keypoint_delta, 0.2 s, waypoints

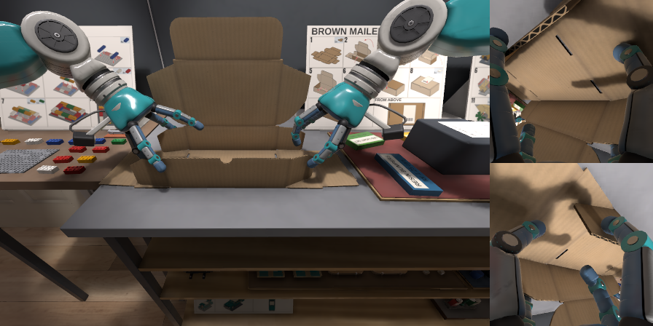R 126 185 317, -49 87 1, -87 -49 -1, 52, tips 0 -43 127, 48 0 127, 0 23 120, -82 0 119. L -152 189 323, 58 81 1, -80 58 -13, 122, tips 0 61 125, 79 0 120, 0 -74 123, -76 0 121. Base. Head 0 36. Camera 240, 0 58 81, 100 0 0

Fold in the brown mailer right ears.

R499500502471483500535520500t500522492i466500492m500480490r540500507 L497519501502502496506492499t500513496i494500502m500501501r503500501 B500500500 E503497
